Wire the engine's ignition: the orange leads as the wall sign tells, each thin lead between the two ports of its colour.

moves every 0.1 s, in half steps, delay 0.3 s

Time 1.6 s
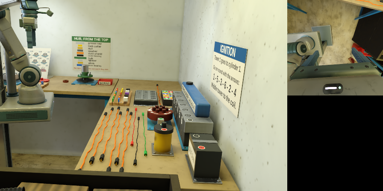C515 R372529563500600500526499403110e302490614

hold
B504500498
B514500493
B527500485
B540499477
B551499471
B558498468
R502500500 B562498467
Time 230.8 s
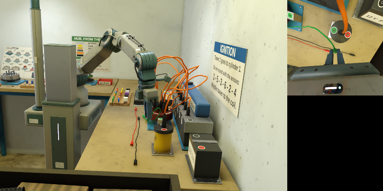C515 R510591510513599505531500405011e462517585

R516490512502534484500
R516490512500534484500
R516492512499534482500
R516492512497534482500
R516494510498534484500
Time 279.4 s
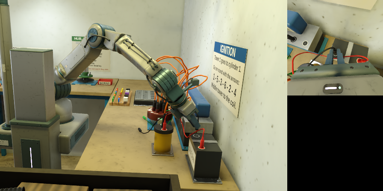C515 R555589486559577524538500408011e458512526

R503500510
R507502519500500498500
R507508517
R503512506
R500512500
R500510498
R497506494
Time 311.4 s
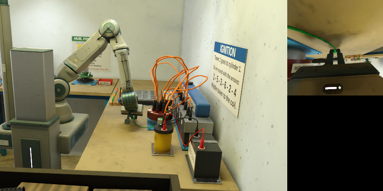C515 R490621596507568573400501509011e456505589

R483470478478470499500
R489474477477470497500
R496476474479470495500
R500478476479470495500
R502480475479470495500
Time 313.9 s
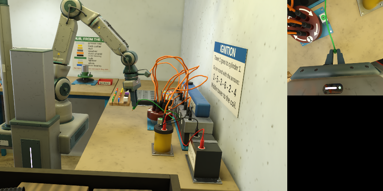C515 R495595565520598495473500404011e414483578

R530496485499470478500
R533496489501470478500
R537498492501472478500
R540502496503472477500
R542506498503474479500
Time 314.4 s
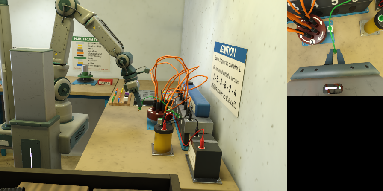C515 R503593561540592501501500400011e413482570

R547508501503474481500
R552512506503474481500
R556516512503476481500
R559518513504480483500
R553518516504484487500
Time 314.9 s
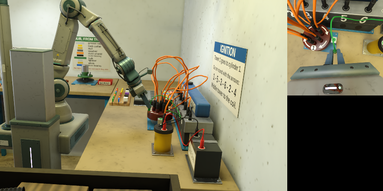C515 R514596561554583514525500403011e422484567

R541516514502488490500
R524510511501492494500
R511502504
hold
hold
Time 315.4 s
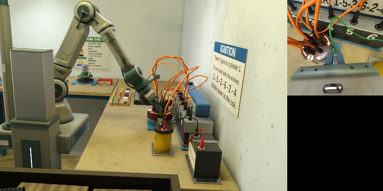C515 R526601564559577524538500407011e436489569

R498500500
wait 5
R500506502
R500514502
R500516502
R500512502
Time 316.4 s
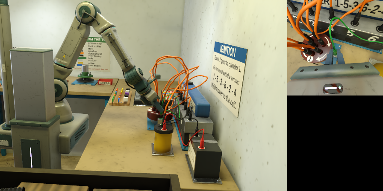C515 R527601564559577524538500408011e436489569

R500510500
R500512500
R500512500
R500512500
R500510500
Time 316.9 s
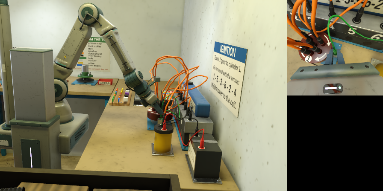C515 R527604565559577524538500407011e439491570

hold
hold
R500514500
R500522500
R500528500
R500532500
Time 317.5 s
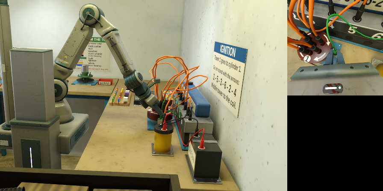C515 R527605565560576524538500408011e440491570

R500526500
hold
hold
R500512500
R500500500
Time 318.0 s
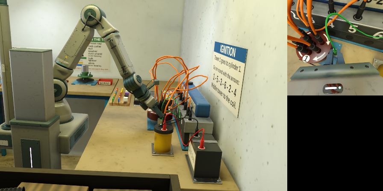C515 R526607565561575525538500408011e442492571

R500498500
hold
hold
hold
hold
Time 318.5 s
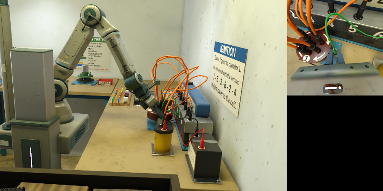C515 R526607565559577524538500408011e441492570

R500498500500500500510
R500498500500500500505
R500498500
hold
hold
hold
